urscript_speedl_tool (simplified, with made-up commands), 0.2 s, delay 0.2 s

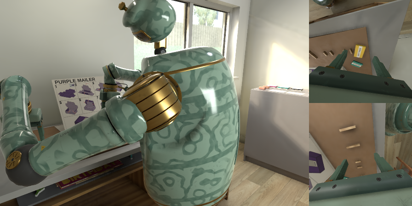R -219 297 963, -10 99 -9, 67 -1 -75, 79. L -453 309 708, -10 94 33, -96 0 -29, 76. Base. Camera 440, 0 23 97, 100 -1 0

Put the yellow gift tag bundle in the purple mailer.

right: speedl(in_tool([0.000, 0.000, 0.000, 0.00, 0.00, 0.00]), a=5)
right: rq_move(72)
left: speedl(in_tool([-0.030, 0.002, 0.034, 0.00, 0.00, 0.00]), a=5)
left: rq_move(78)
set_base([0.000, 0.000, 0.00])
